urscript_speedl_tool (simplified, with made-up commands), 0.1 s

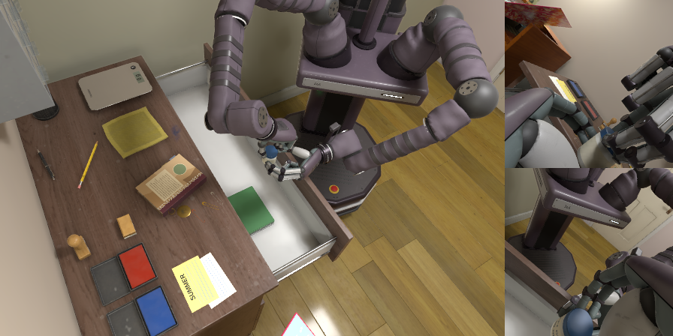R 106 839 607, -1 100 0, 81 0 58, 32, tips 15 15 139, 24 62 140, 5 61 141, -9 37 58, -23 35 52. L 106 877 606, -99 0 15, 15 -1 99, 33, tips 15 -18 140, 21 -66 140, 7 -66 141, -9 -37 57, -23 -36 52. Camera 1171, 5 84 54, 100 -6 0

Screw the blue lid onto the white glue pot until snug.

right: speedl(in_tool([-0.006, -0.007, -0.008, 0.02, 0.01, 1.95]), a=5)
right: rq_move(216)
right: set_thumb([0.000, 0.000, 0.000])
right: set_index([0.000, 0.000, 0.000])
right: set_middle([0.000, 0.000, 0.000])
right: set_ring([0.000, 0.000, 0.000])
right: set_little([0.000, 0.000, 0.000])
left: speedl(in_tool([-0.003, 0.000, 0.002, 0.46, -0.08, 0.07]), a=5)
left: rq_move(214)
left: set_thumb([0.000, 0.000, 0.000])
left: set_index([0.000, 0.000, 0.000])
left: set_middle([0.000, 0.000, 0.000])
left: set_ring([0.000, 0.000, 0.000])
left: set_little([0.000, 0.000, 0.000])
